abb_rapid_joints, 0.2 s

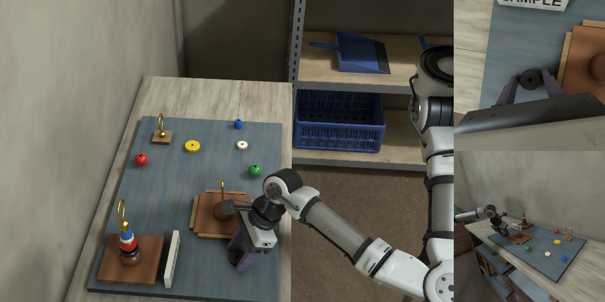R joints -108 64 102 132 139 85 -60, 593 247 33, 36 25 -90, 58 -82 1, 51. Torso joints 660. Base. Camera 375 946 1045, 24 -69 -68, -95 -32 -1
MoveAbsJ [-107.8,64.2,102.4,132.0,139.3,85.1,-59.5], vmax, fine, tool0;
g_MoveTo 51.2;
Set_torso [660.4];
Set_base [0.0,0.0,0.0];

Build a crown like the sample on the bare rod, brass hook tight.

g_MoveTo 18.4;
Set_base [0.0,0.1,0.0];
